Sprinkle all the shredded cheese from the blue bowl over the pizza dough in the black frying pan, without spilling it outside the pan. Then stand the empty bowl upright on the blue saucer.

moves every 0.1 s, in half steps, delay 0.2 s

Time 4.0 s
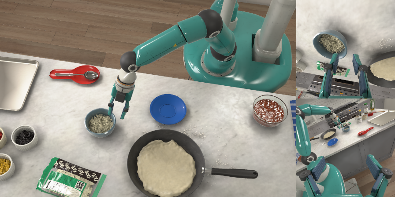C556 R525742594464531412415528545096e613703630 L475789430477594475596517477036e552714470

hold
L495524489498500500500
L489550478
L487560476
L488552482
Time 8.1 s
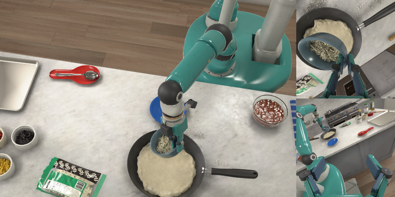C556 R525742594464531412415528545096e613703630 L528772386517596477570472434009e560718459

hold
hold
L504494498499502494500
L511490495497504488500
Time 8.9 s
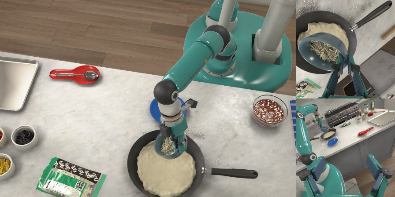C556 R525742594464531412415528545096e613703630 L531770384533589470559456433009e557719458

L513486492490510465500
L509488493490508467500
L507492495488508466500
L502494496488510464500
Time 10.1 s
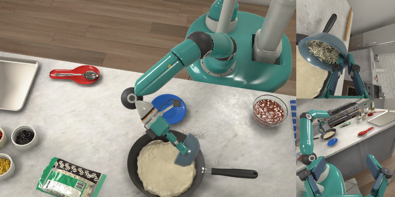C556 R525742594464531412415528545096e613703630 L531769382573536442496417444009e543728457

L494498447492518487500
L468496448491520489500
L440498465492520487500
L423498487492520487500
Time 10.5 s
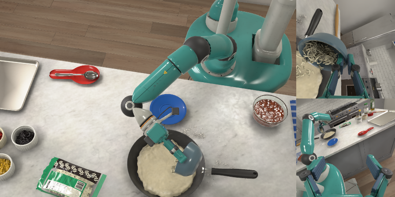C556 R525742594464531412415528545096e613703630 L526770371567522429478415452009e541732455

L420498514489520489500
L429496540489520489500
L450496564489520489500
L474496577489520489500
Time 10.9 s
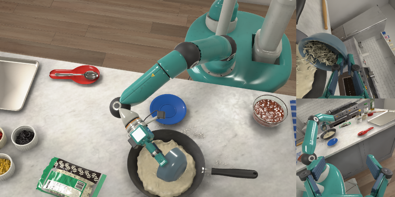C556 R525742594464531412415528545096e613703630 L512770374559513420465415461009e534736456

L505496575489518491500
L529498564489518491500
L547498542487518490500
L556500519487516490500
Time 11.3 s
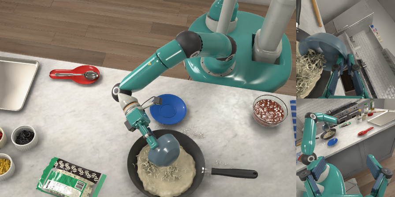C556 R525742594464531412415528545096e613703630 L512770391544500410453415476009e538727462

L551500492487516492500
L536500470487516492500
L511500459487518492500
L484502462489518493500
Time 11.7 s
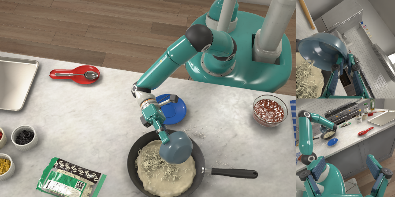C556 R525742594464531412415528544096e613703630 L520771389534490406447416490009e546723461

L460502483487518492500
L447502508485518492500
L454502533485520494500
L468502545487518494500
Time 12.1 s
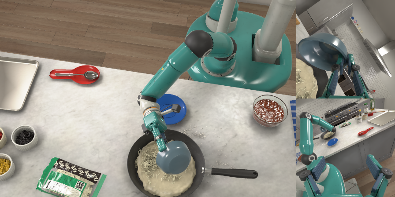C556 R525742594464531412415528545096e613703630 L512772386518478404442419507009e543727458

L486500533492512497500
hold
hold
hold
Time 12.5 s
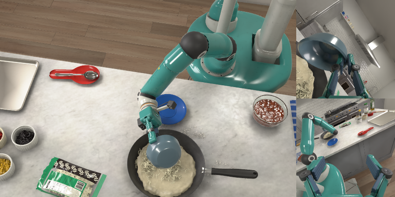C556 R525742594464531412415528545096e613703630 L509773391511474404442420515009e541728459

L502494500504498502500
L502494502509496507500
L503492504516494516500
L507492509526494521500
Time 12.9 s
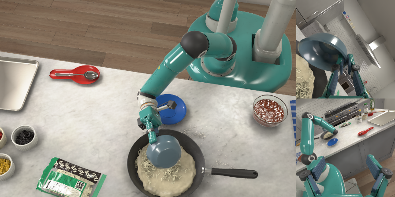C556 R525742594464531412415528545096e613703630 L509772391513478403444418511009e542726460

L508490513529494524500
L512490518529492524500
L513492522529492524500
L515494524529492526500
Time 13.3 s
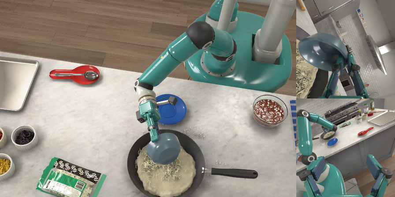C556 R525742594464531412415528545096e613703630 L511771394520501402459409491009e547719465

L517494528527492525500
L518494532527492523500
L520498535529492524500
L520500537529492524500
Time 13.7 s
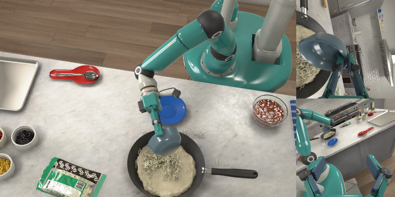C556 R525742594464531412415528545096e613703630 L514771400523526406477408469009e556712470

L521500539529492524500
L521500539529492524500
L521502541529492524500
L523506543529492524500
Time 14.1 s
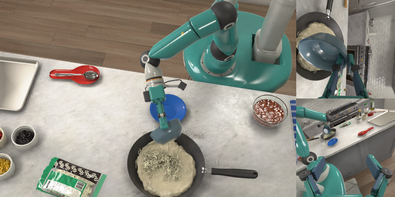C556 R525742594464531412415528545096e613703630 L519772409521553418498416445009e566707475

L523508543529492526500
L523510541529492526500
L523512541529494524500
L521514541529494524500
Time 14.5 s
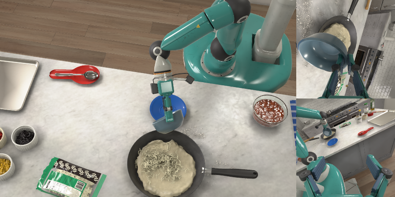C556 R525742594464531412415528545096e613703630 L523774417514571431514429431009e577703479

L519516539531492524500
L519518539531492524500
L520522537529492524500
L518524534529492524500
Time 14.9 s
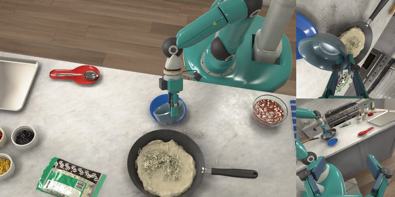C556 R525742594464531412415528545096e613703630 L528779427501587452531454417009e586702484

L514528532531492524500
L513530530531492526500
L511534526531492526500
L509538523531492524500
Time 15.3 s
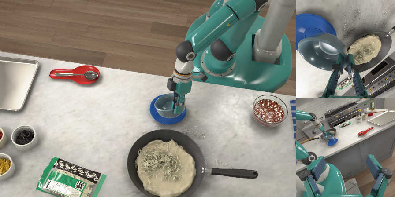C556 R525742594464531412415528545096e613703630 L531786433486595472542480411009e590701490

L506540517529492524500
L505542513529492524500
L501534508524494519500
L500522504514496514500
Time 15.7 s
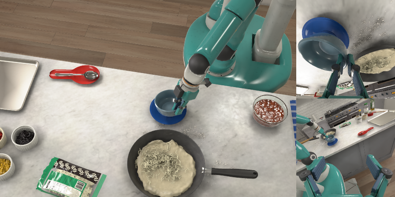C556 R525742594464531412415528545096e613703630 L532794436473596489548504412009e585700491

L500508502507498507500
hold
hold
hold
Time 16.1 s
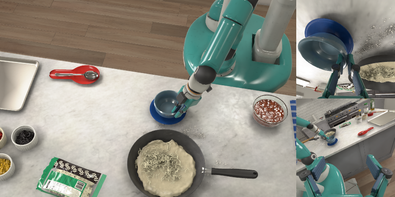C556 R525742594464531412415528545096e613703630 L532798437467594495549513414009e583700489

L500508502504504502500
L498518504506506503500
L500518502
L500512500
hold
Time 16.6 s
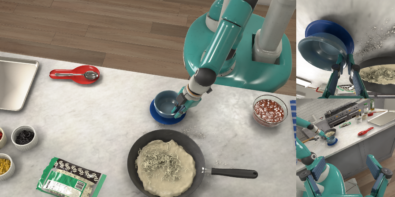C556 R525742594464531412415528545096e613703630 L532801437466594498547515413009e581701486

hold
hold
L500498500500500500527
hold
hold
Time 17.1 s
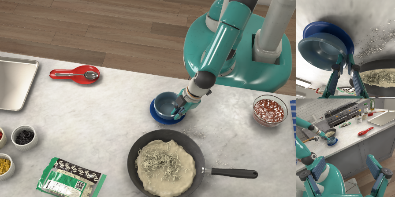C556 R525742594464531412415528545096e613703630 L532802437466594498547515413009e581701486

hold
hold
hold
L502494500
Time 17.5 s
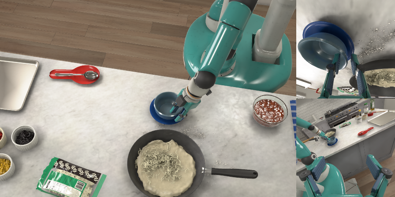C556 R525742594464531412415528545096e613703630 L532802437466594498547515413036e581701485

L508476501
L518452502
L528426503
L532406502500500500536
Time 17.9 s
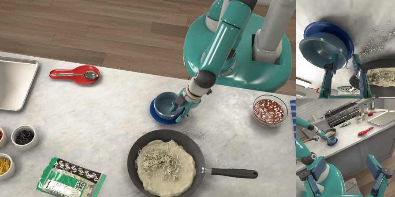C556 R525742594464531412415528545096e613703630 L534797437466594498547515413036e583700489

L532400502
L528402501500500500540
L520422500500500500540
L512444499502500500540
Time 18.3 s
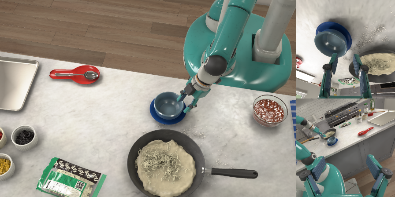C556 R525742594464531412415528545096e613703630 L540780438466594498547515413049e587699502

L504472498502500500528
L500490500
hold
L500498500
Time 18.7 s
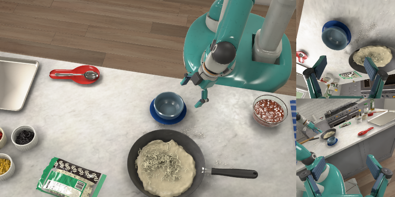C556 R525742594464531412415528545096e613703630 L542770438466594498547515413096e587698504

hold
hold
hold
hold
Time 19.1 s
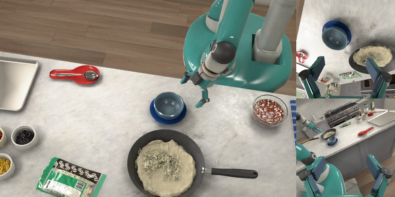C556 R525742594464531412415528545096e613703630 L542770438466594498547515413096e587698504

hold
hold
hold
hold
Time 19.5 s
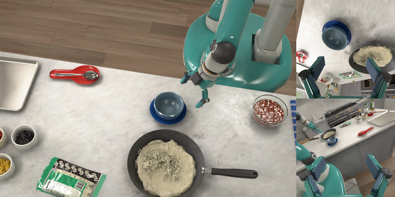C556 R525742594464531412415528545096e613703630 L542770438466594498547515413096e587698504

done
